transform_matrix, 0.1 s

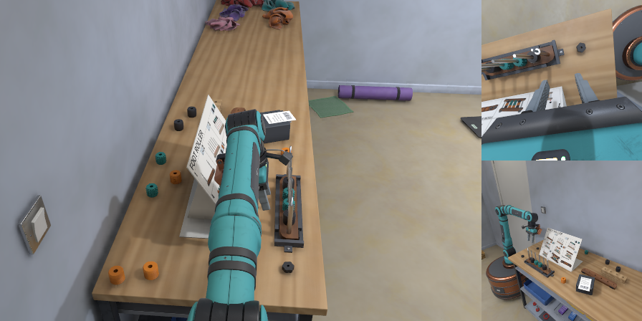R 207 -591 1043, -24 -8 -97, -31 95 -1, 51. Base. Camera -80 284 1824, 31 -75 -58, -92 -38 0
matrix: -0.920 -0.312 -0.238 0.207 -0.300 0.950 -0.084 -0.591 0.253 -0.006 -0.968 1.043; gripper: 0.051
base: 0.000 0.000 0.000

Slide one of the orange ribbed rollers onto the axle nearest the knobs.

matrix: -0.933 -0.311 -0.181 0.256 -0.305 0.951 -0.059 -0.541 0.190 0.000 -0.982 1.019
